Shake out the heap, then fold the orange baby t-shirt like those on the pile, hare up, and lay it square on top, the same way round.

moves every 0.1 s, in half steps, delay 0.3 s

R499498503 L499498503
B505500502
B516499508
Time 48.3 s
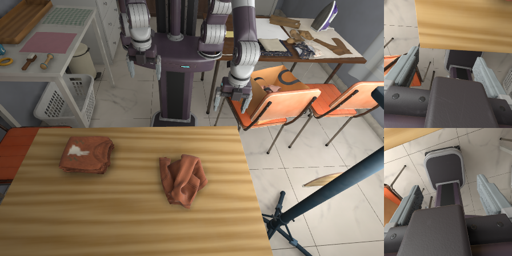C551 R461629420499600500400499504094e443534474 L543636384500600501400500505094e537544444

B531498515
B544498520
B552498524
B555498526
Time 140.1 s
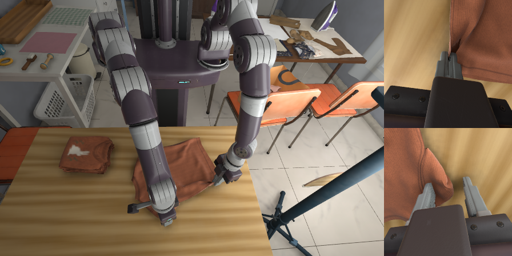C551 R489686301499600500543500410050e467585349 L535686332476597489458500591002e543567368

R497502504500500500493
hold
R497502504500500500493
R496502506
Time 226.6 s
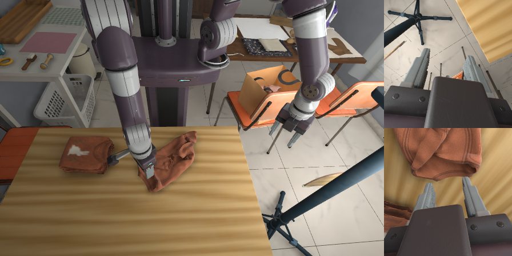C551 R469671335499600501564501423046e459550360 L588639355500600500425500566059e557532394

R495532507
R496528506
R497526504498502501500
R498522501
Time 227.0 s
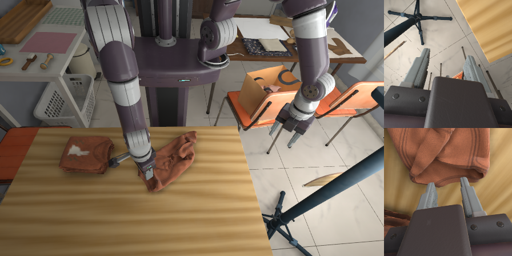C551 R468678336500600501562500422042e459556358 L588639355500600500425500566059e557532394

R497522504500500500500
R497520504
R498516501
R498512501
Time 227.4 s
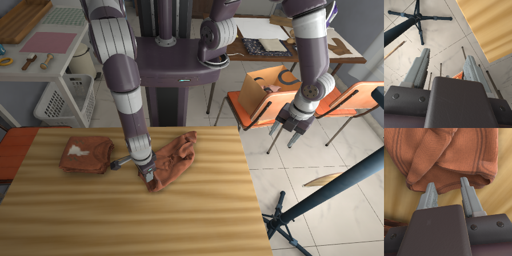C551 R468684337499600500562500421042e460561356 L588639355500600500425500566059e557532394

R498508501
hold
hold
hold
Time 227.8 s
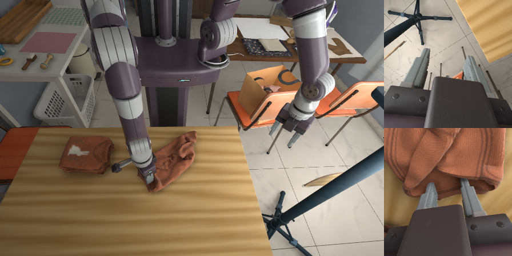C551 R468687337499600500562501421042e460563356 L588639355500600500425500566059e557532394

R502504495499494498500
R506504486499490498500
R510504479499488498500
R511504478499486498500
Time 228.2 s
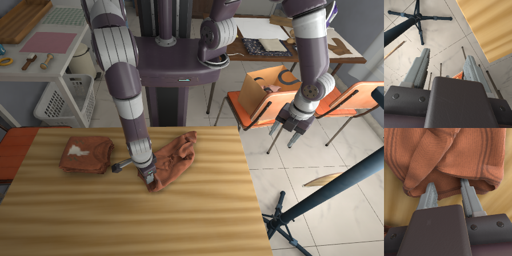C551 R468687336500600501564501423042e460564355 L588639355500600500425500566059e557532394

R513504478497484499500
R513504478497482499500
R514504475499482498500
R514504475499482498500
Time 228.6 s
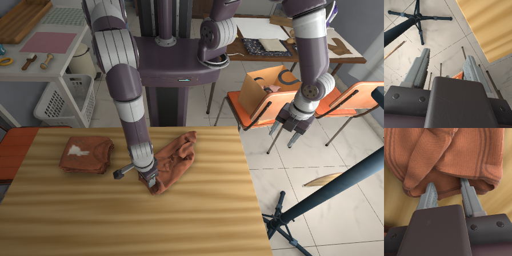C551 R470687332499600501571501429042e461565355 L588639355500600500425500566059e557532394

R517504476499482498500
R519504475497482499500
R520504474497480499500
R520502474499480498500
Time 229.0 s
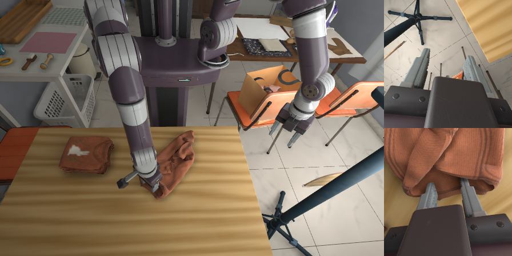C551 R474687327499600501579501439042e462567354 L588639355500600500425500566059e557532394

R522502473499480498500
R520502474499480498500
R512502485499486498500
hold
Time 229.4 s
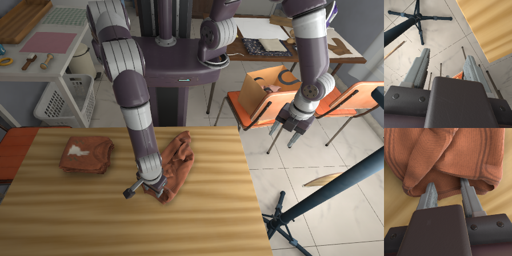C551 R478687321499600501587502451042e464570353 L588639355500600500425500566059e557532394

hold
hold
R507504492499492498500
R515504481499484498500
R518504478499482498500
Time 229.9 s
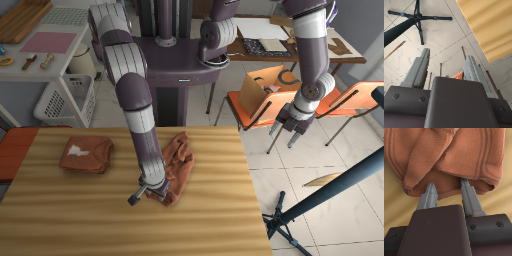C551 R480687319499600501590501456042e465571353 L588639355500600500425500566059e557532394

R518504478499482498500
R516504478499484498500
R514504479499484498500
R513504482499484498500
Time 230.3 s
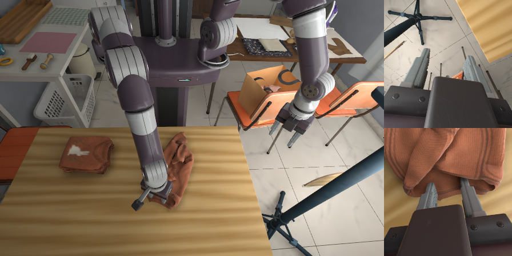C551 R483687315499600501594501466042e466574352 L588639355500600500425500566059e557532394

R513504482499484498500
R513504482499484498500
R512504485499484498500
R512504485499486498500
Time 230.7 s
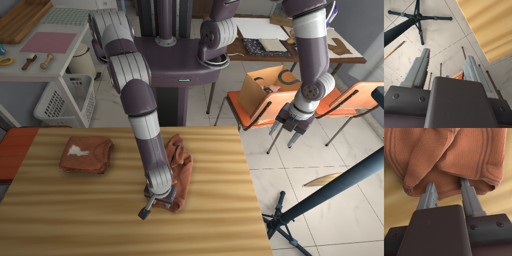C551 R486687310499600501598501479042e467578352 L588639355500600500425500566059e557532394

R512504485499486498500
R511504486499486498500
R508504489499488498500
R504504494499492498500
